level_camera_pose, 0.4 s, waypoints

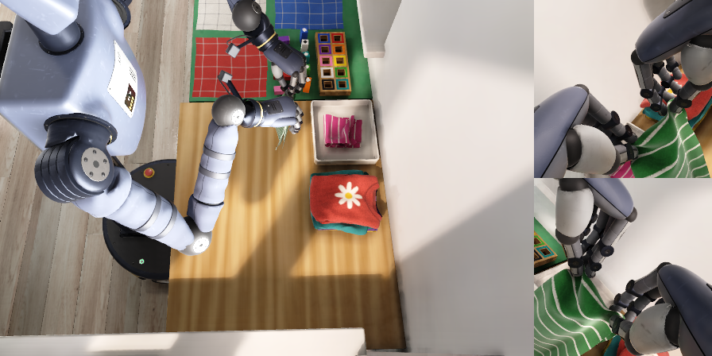R 58 959 546, 23 97 11, 90 -26 34, 0, tips 19 45 121, 25 59 126, 4 56 125, -13 50 122, -27 52 109. L 70 951 625, 16 95 -28, -84 28 47, 0, tips 15 -37 126, 22 -51 126, 2 -48 126, -13 -46 122, -28 -49 109. Base. Camera 1985, 1 93 37, 100 -1 0
R514740387523597511590474534000t500500500i500500500m500500500r500500500l500500500 L517738406516595472416528547000t500500500i500500500m500500500r500500500l500500500 B500500500

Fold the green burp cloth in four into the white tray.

R520738391523597511590474535000t500523488i495480492m500492497 L522736410516595473416528546000t504464482i497520491m502510494
